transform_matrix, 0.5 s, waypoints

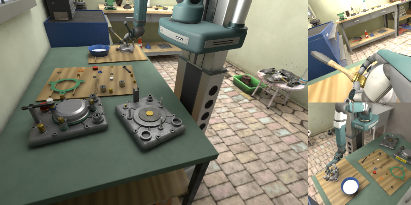R 147 -610 875, 62 -54 -58, -70 -70 -10, 11, tips 18 28 107, 19 63 109, 6 45 62. Base. Camera 558 629 1251, -41 -69 -59, -88 47 6
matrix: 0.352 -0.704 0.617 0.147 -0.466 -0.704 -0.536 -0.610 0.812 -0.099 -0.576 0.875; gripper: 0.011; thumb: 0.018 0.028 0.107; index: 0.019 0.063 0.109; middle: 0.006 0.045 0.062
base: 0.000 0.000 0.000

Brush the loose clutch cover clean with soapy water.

matrix: 0.331 -0.730 0.598 0.125 -0.477 -0.676 -0.561 -0.631 0.814 -0.100 -0.572 0.875; gripper: 0.000; thumb: 0.018 0.038 0.101; index: 0.021 0.049 0.101
base: 0.000 0.000 0.001
